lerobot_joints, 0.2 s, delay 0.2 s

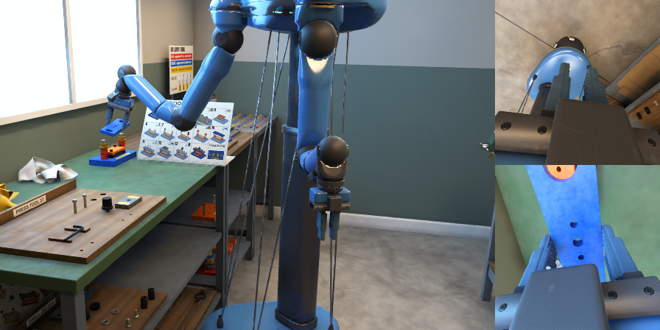R joints 65 26 102 2 -112 70, 306 -693 1036, 14 -24 -96, -69 67 -27, 58. L joints 51 -7 120 0 -113 9, 269 449 899, 0 1 -100, 87 -50 0, 21. Torso joints 733. Base. Camera 1192 1191 1376, -63 -73 -24, -76 65 2
{"right_j1.pos": 65.4, "right_j2.pos": 25.7, "right_j3.pos": 102.0, "right_j4.pos": 1.7, "right_j5.pos": -111.6, "right_j6.pos": 70.1, "right_grip.pos": 62, "left_j1.pos": 51.2, "left_j2.pos": -7.0, "left_j3.pos": 120.0, "left_j4.pos": 0.0, "left_j5.pos": -112.7, "left_j6.pos": 8.8, "left_grip.pos": 22, "t1.pos": 732.6, "forward.pos": 0.0, "left.pos": 0.0, "turn_left.pos": 0.0}

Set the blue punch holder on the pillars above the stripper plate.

{"right_j1.pos": 70.3, "right_j2.pos": 35.3, "right_j3.pos": 83.0, "right_j4.pos": 0.2, "right_j5.pos": -113.7, "right_j6.pos": 73.0, "right_grip.pos": 51, "left_j1.pos": 51.4, "left_j2.pos": -6.8, "left_j3.pos": 119.7, "left_j4.pos": 0.1, "left_j5.pos": -112.5, "left_j6.pos": 8.6, "left_grip.pos": 22, "t1.pos": 733.0, "forward.pos": 0.0, "left.pos": 0.0, "turn_left.pos": 0.0}
